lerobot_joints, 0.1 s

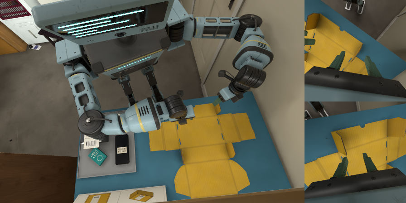R joints 122 1 -90 87 -90 73 -79, 468 137 73, 7 29 -95, 24 92 30, 46. L joints 118 68 -78 110 102 -94 49, 460 327 104, -3 -19 -98, -9 98 -18, 60. Torso joints 379. Base. Camera 618 -31 798, -38 6 -92, 36 93 -9
{"right_j1.pos": 122.4, "right_j2.pos": 1.0, "right_j3.pos": -90.2, "right_j4.pos": 87.1, "right_j5.pos": -89.8, "right_j6.pos": 72.9, "right_j7.pos": -78.8, "right_grip.pos": 42, "left_j1.pos": 117.6, "left_j2.pos": 67.7, "left_j3.pos": -78.1, "left_j4.pos": 110.1, "left_j5.pos": 102.1, "left_j6.pos": -93.9, "left_j7.pos": 48.7, "left_grip.pos": 55, "t1.pos": 379.4, "forward.pos": 0.0, "left.pos": 0.0, "turn_left.pos": 0.0}

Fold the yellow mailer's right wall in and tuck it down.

{"right_j1.pos": 120.8, "right_j2.pos": -4.0, "right_j3.pos": -91.7, "right_j4.pos": 74.9, "right_j5.pos": -88.0, "right_j6.pos": 75.2, "right_j7.pos": -86.4, "right_grip.pos": 44, "left_j1.pos": 118.3, "left_j2.pos": 67.1, "left_j3.pos": -79.4, "left_j4.pos": 111.1, "left_j5.pos": 98.9, "left_j6.pos": -94.8, "left_j7.pos": 67.7, "left_grip.pos": 59, "t1.pos": 384.9, "forward.pos": 0.1, "left.pos": 0.0, "turn_left.pos": 0.0}
